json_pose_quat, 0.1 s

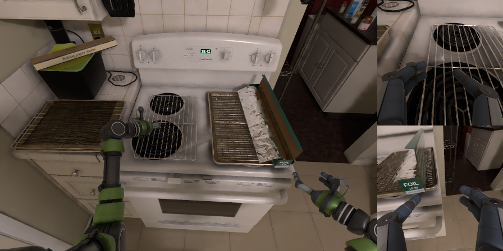R 454 -409 76, 91 -4 -42, -4 -100 0, 76, tips 0 -47 146, 12 46 147, -12 46 147. L 718 226 47, 81 2 -59, -3 -100 -7, 50, tips 0 34 145, 12 -33 147, -12 -33 147. Camera 112 4 702, 67 3 -74, 5 -100 0
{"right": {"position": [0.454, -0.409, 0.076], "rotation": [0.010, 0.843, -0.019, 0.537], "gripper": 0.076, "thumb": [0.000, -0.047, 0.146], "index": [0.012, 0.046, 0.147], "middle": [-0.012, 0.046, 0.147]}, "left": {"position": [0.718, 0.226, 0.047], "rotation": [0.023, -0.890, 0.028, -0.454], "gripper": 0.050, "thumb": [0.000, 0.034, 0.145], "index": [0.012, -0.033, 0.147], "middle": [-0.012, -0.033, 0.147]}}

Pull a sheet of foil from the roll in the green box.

{"right": {"gripper": 0.077, "thumb": [0.000, -0.048, 0.146]}, "left": {"position": [0.715, 0.195, 0.068], "rotation": [0.035, -0.881, 0.093, -0.462], "gripper": 0.034, "thumb": [0.000, 0.021, 0.142], "index": [0.012, -0.023, 0.145], "middle": [-0.012, -0.023, 0.145]}}
